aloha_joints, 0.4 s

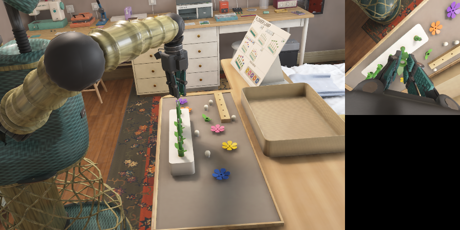R joints 130 39 69 118 120 81 -54, 591 -79 195, 0 0 -100, 82 57 0, 16. Torso joints 507. Base. Camera 616 -1110 673, -4 87 -49, 100 0 -9
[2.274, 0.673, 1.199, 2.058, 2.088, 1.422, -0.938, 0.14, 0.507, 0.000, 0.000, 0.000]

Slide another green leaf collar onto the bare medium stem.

[2.270, 0.668, 1.199, 2.070, 2.085, 1.410, -0.932, 0.00, 0.507, 0.000, 0.000, 0.000]
